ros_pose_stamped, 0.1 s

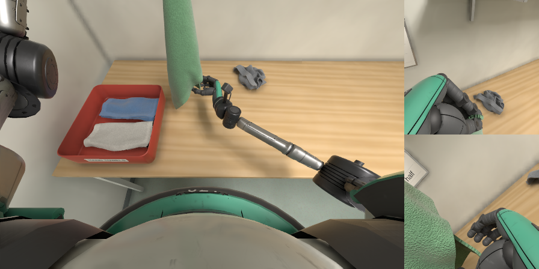R 558 20 963, 47 87 -15, 88 -48 -1, 49, tips 15 15 124, 21 78 125, 4 78 126, -13 79 122, -28 82 110. L 567 62 1324, -16 -63 -76, -97 25 -1, 0, tips 15 -36 126, 21 -50 125, 4 -50 127, -12 -47 122, -28 -49 109. Base. Head 0 57. Camera 94 0 1354, 49 0 -87, 0 -100 0
right_pose: {position: {x: 0.5577, y: 0.0198, z: 0.9628}, orientation: {x: -0.654, y: -0.385, z: -0.559, w: 0.334}}
right_gripper: {position: 0.0485}
right_thumb: {thumb_x: 0.0150, thumb_y: 0.0148, thumb_z: 0.1243}
right_index: {index_x: 0.0206, index_y: 0.0783, index_z: 0.1254}
right_middle: {middle_x: 0.0044, middle_y: 0.0783, middle_z: 0.1256}
right_ring: {ring_x: -0.0127, ring_y: 0.0794, ring_z: 0.1217}
right_little: {little_x: -0.0276, little_y: 0.0821, little_z: 0.1097}
left_pose: {position: {x: 0.5668, y: 0.0621, z: 1.3240}, orientation: {x: 0.571, y: -0.744, z: 0.215, w: 0.271}}
left_gripper: {position: 0.0000}
left_thumb: {thumb_x: 0.0146, thumb_y: -0.0363, thumb_z: 0.1256}
left_index: {index_x: 0.0209, index_y: -0.0495, index_z: 0.1254}
left_middle: {middle_x: 0.0035, middle_y: -0.0500, middle_z: 0.1268}
left_ring: {ring_x: -0.0123, ring_y: -0.0465, ring_z: 0.1219}
left_little: {little_x: -0.0276, little_y: -0.0488, little_z: 0.1090}
base: {forward: 0.0000, left: 0.0000, turn_left: 0.000}
head: {pan: -0.001, tilt: 0.999}

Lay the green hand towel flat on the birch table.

right_pose: {position: {x: 0.5608, y: 0.0186, z: 0.9652}, orientation: {x: -0.654, y: -0.385, z: -0.559, w: 0.334}}
right_gripper: {position: 0.0390}
right_thumb: {thumb_x: 0.0150, thumb_y: 0.0194, thumb_z: 0.1243}
right_index: {index_x: 0.0206, index_y: 0.0737, index_z: 0.1254}
right_middle: {middle_x: 0.0044, middle_y: 0.0731, middle_z: 0.1256}
right_ring: {ring_x: -0.0127, ring_y: 0.0749, ring_z: 0.1217}
right_little: {little_x: -0.0276, little_y: 0.0787, little_z: 0.1097}
left_pose: {position: {x: 0.5668, y: 0.0619, z: 1.3242}, orientation: {x: 0.571, y: -0.744, z: 0.215, w: 0.271}}
left_thumb: {thumb_x: 0.0161, thumb_y: -0.0556, thumb_z: 0.1189}
left_index: {index_x: 0.0199, index_y: -0.0404, index_z: 0.1219}
left_middle: {middle_x: 0.0044, middle_y: -0.0430, middle_z: 0.1233}
left_ring: {ring_x: -0.0123, ring_y: -0.0472, ring_z: 0.1219}
left_little: {little_x: -0.0278, little_y: -0.0487, little_z: 0.1090}
base: {forward: -0.0002, left: 0.0000, turn_left: 0.000}
